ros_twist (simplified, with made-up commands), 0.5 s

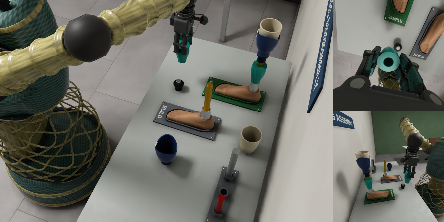R 661 137 207, 0 0 -100, -18 -98 0, 50. Base. Camera 808 -921 1192, -12 59 -80, 98 20 0

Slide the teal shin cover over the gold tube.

twist: {linear: {x: 0.093, y: -0.159, z: 0.148}, angular: {x: 0.00, y: 0.00, z: 0.00}}
gripper: {position: 0.040}
cmd_vel: {linear: {x: 0.000, y: 0.000}, angular: {z: 0.000}}
